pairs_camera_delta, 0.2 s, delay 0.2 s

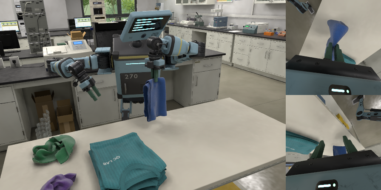R -282 10 1386, 54 80 26, 12 -38 92, 60. L 68 -89 1298, 3 93 38, 70 25 -67, 8. Base. Camera 1516, -3 -93 -37

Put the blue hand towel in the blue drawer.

R: position x=+0 y=+0 z=+0 | L: position x=+0 y=+0 z=+0 rotation rx=+0.0 ry=+0.2 rz=+0.1 grip=-3 | base forward=-18 left=-68 turn_left=-7.1
